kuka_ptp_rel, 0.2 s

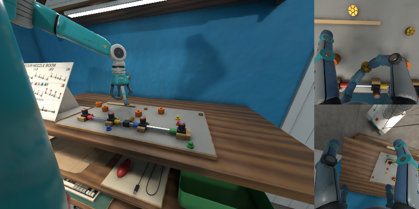R joints 123 34 -79 78 123 -98 -18, 417 -21 360, 0 0 -100, 0 100 0, 126, tips 0 -73 123, 72 0 123, 0 72 123, -72 0 123. L joints 61 104 -79 100 -78 68 -5, 361 572 84, 0 1 -100, 97 -23 0, 16, tips 0 15 111, 83 0 118, 0 -14 111, -84 0 118. Torso joints 420. Base. Head 47 19. Camera 140 68 235, 64 69 -33, 73 -68 0

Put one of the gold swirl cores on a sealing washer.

R: PTP_REL {A1 0.03, A2 0.04, A3 0.02, A4 0.11, A5 0.02, A6 0.02, A7 0.08}
L: PTP_REL {A1 -3.13, A2 7.90, A3 -1.21, A4 6.93, A5 1.42, A6 -4.22, A7 -2.07}
L: GRIP(1.0)
L: SET_index({index_x 2.5, index_y 0.0, index_z -1.6})
L: SET_ring({ring_x 1.1, ring_y 0.0, ring_z -0.4})
